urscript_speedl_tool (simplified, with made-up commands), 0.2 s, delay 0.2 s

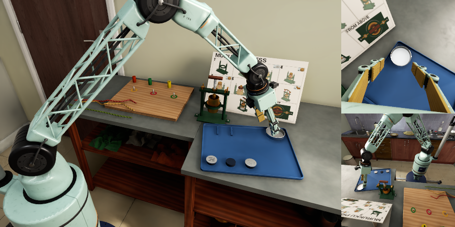R 441 727 936, 39 91 15, 29 3 -96, 96. Base. Camera 806, -2 57 82, 100 3 0

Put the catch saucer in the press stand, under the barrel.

speedl(in_tool([0.005, 0.009, 0.028, -0.01, -0.01, 0.00]), a=5)
rq_move(116)
set_base([0.000, 0.000, 0.00])
